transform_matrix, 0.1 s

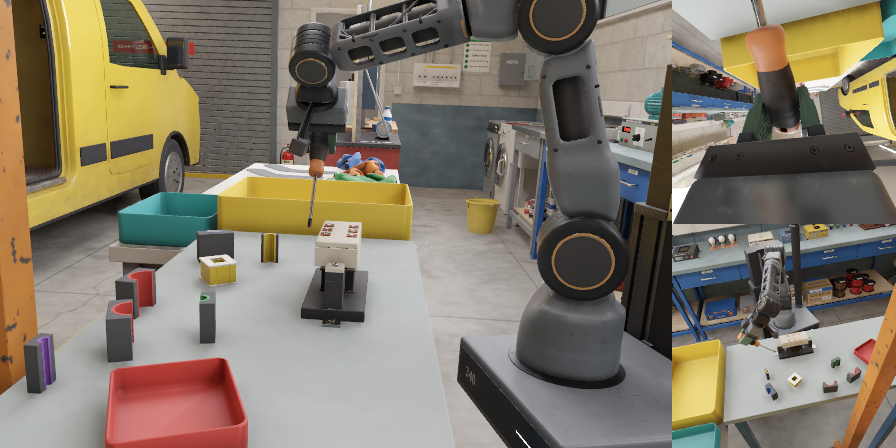R 381 -312 206, -17 -66 -73, 97 -25 0, 33. Base. Camera 535 723 298, -17 -96 -22, -98 17 4
matrix: 0.181 0.969 -0.170 0.381 0.709 -0.248 -0.660 -0.312 -0.682 -0.001 -0.731 0.206; gripper: 0.033
base: 0.000 0.000 0.000

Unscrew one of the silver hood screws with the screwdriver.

matrix: 0.163 0.969 -0.187 0.353 0.635 -0.248 -0.731 -0.303 -0.755 0.000 -0.656 0.202; gripper: 0.000
